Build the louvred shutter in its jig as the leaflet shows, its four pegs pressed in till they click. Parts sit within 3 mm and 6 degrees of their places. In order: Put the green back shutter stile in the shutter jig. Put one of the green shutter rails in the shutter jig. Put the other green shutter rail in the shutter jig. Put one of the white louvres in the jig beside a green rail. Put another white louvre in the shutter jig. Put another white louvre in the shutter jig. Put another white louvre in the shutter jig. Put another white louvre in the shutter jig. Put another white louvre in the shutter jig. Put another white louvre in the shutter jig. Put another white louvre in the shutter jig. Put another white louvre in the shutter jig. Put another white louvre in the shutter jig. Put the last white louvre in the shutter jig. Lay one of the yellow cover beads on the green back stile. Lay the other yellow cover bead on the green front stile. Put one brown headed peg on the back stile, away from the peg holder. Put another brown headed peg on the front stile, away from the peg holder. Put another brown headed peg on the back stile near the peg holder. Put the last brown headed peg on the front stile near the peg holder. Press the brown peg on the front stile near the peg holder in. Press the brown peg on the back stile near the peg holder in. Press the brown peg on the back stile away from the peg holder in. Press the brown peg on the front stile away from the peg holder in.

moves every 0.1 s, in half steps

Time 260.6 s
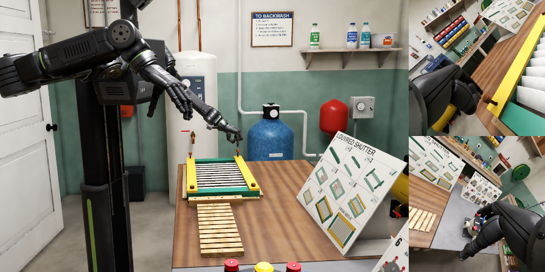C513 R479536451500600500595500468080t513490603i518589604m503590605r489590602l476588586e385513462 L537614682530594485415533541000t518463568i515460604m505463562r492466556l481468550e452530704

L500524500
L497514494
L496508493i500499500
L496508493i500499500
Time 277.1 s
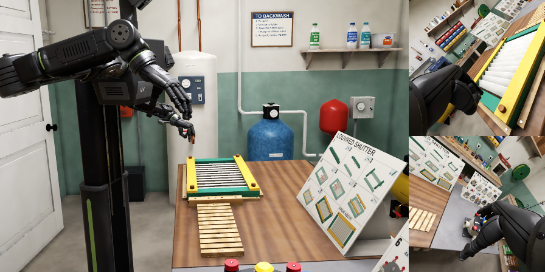C513 R478536451500600500595500468080t513490603i518589604m503590605r489590602l476588586e385513462 L477602677529595486415532542000t518463568i515461604m505463562r492466556l481468550e389539660

L500414500i500498501e485498467
L501434501i500500501e490500479
L501460501
Li499500500
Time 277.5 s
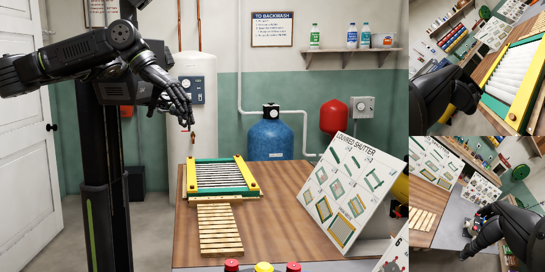C513 R478536451500600500595500468080t513490603i518589604m503590605r489590602l476588586e385513462 L477590677529595486415532542000t518463568i515461604m505463562r492466556l481468550e387538655

hold
Li500499500
hold
hold
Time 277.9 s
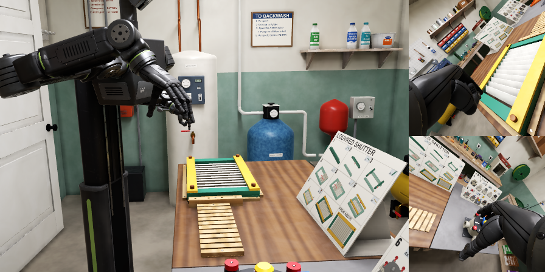C513 R478536451500600500595500468080t513490603i518589604m503590605r489590602l476588586e385513462 L477589677529595486415532542000t518463568i515460604m505463562r492466556l481468550e387538655

Lt500500501i499497501
Lt499502515i499485504m500500510r500501504l500500501
Lt497516532i500468504m499492527r499499521l501502512
Lt496536535i501463501m499467540r498477542l499491532
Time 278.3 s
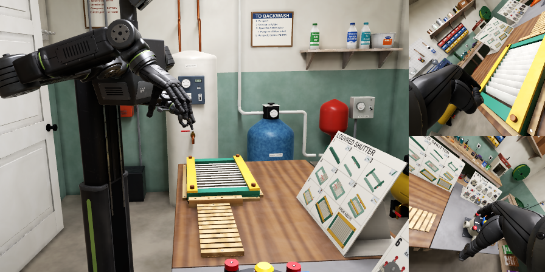C513 R478536451500600500595500468080t513490603i518589604m503590605r489590602l476588586e385513462 L477589677529595486415532542006t516469590i514439608m504461581r491468568l482470557e387538655

Lt496544521i503468497m499450532r498454542l495464539
Lt498533506i504478496m500462517r499446525l494447525
Lt499517498m500477502r500467506l496454505
Lt500507498m500489499r500483498l500479496
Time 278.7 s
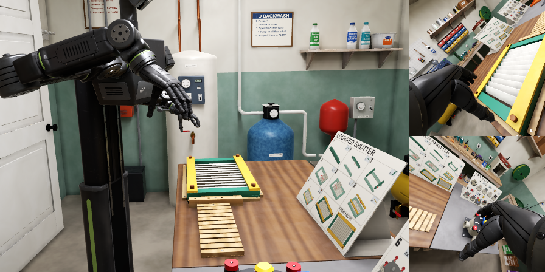C513 R478536451500600500595500468080t513490603i518589604m503590605r489590602l476588586e385513462 L477589677529595486415532542081t513508604i518412605m504416606r490415603l476418589e387538655

Ll501491496
Ll500495497
Lm500499500r500498500
hold
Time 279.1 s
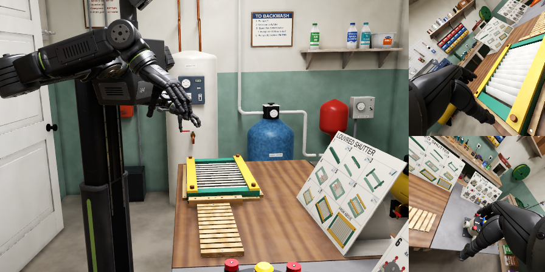C513 R478536451500600500595500468080t513490603i518589604m503590605r489590602l476588586e385513462 L477589677529595486415532542081t513510603i518412605m504410605r490410602l476412585e387538655

hold
Ll500501500
Ll500501501
Ll500500501
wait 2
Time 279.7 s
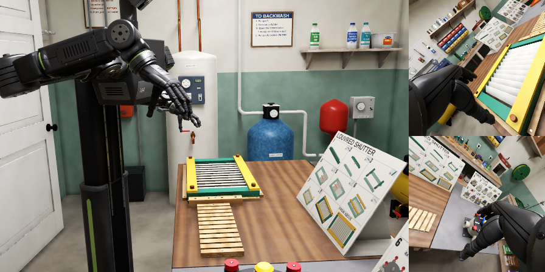C513 R478536451500600500595500468080t513490603i518589604m503590605r489590602l476588586e385513462 L477589677529595486415532542081t513510603i518412605m504410605r490410602l476414587e387538655

hold
Ll500498499
hold
hold
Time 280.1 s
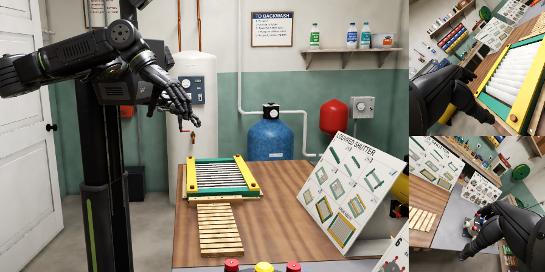C513 R478536451500600500595500468080t513490603i518589604m503590605r489590602l476588586e385513462 L477589677529595486415532542081t513510603i518412605m504410605r490410602l476412586e387538655

hold
hold
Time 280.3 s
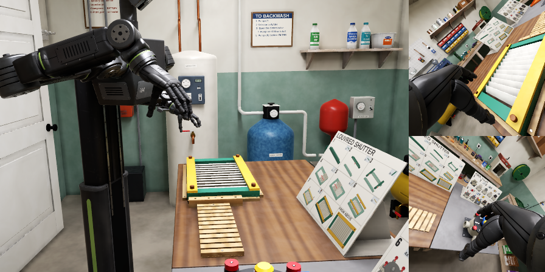C513 R478536451500600500595500468080t513490603i518589604m503590605r489590602l476588586e385513462 L477589677529595486415532542081t513510603i518412605m504410605r490410602l476412586e387538655

hold
hold
hold
hold
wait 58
done
